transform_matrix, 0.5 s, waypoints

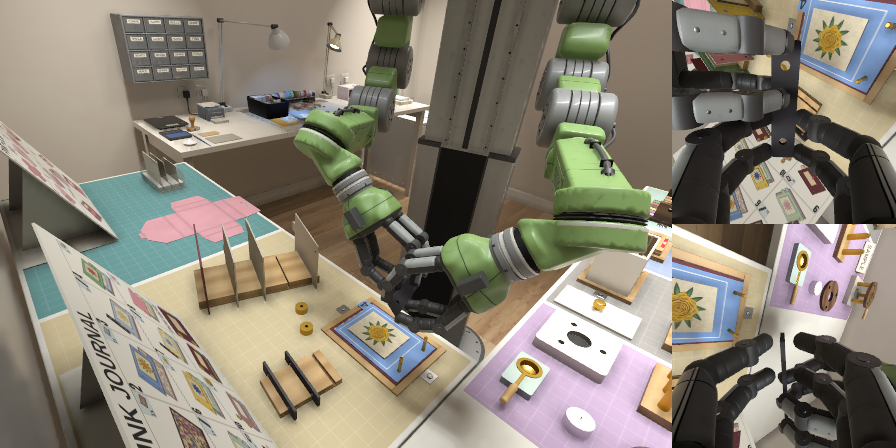R 559 69 171, 11 71 -70, -8 71 70, 18, tips 18 -17 146, 18 17 146, -18 17 147, -18 -17 147. L 618 82 173, 9 -71 -70, 7 71 -70, 17, tips 18 16 147, 18 -17 146, -18 -18 146, -18 16 146. Base. Camera 1017 189 518, -76 -42 -49, -51 86 5
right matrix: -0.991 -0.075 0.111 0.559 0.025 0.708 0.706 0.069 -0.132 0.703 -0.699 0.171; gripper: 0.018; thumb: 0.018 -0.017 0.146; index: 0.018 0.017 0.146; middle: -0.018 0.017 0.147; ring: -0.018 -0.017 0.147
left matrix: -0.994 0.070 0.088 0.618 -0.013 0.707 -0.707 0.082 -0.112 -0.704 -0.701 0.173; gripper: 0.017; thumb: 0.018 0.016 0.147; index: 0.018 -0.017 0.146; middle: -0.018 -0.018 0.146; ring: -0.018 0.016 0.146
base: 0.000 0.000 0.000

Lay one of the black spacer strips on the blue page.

right matrix: -0.990 -0.103 0.097 0.555 -0.008 0.726 0.688 0.033 -0.141 0.680 -0.720 0.192; ring: -0.018 -0.016 0.147
left matrix: -0.994 0.075 0.075 0.619 0.004 0.726 -0.688 0.090 -0.106 -0.683 -0.722 0.163; gripper: 0.003; thumb: 0.018 0.009 0.144; index: 0.018 -0.006 0.142; middle: -0.018 -0.007 0.142; ring: -0.018 0.006 0.142
